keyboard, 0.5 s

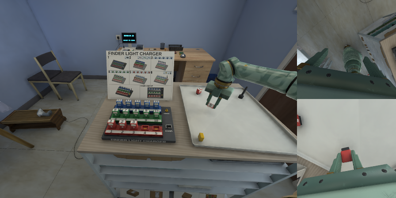R 344 411 466, -5 100 -2, 72 2 -69, 29. L -457 238 48, 0 100 0, 75 0 66, 110. Base. Head -21 39. Camera 470, 0 62 78, 100 0 0

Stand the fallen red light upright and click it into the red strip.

R> a20 f1 s8 k18 e31 j32 x10
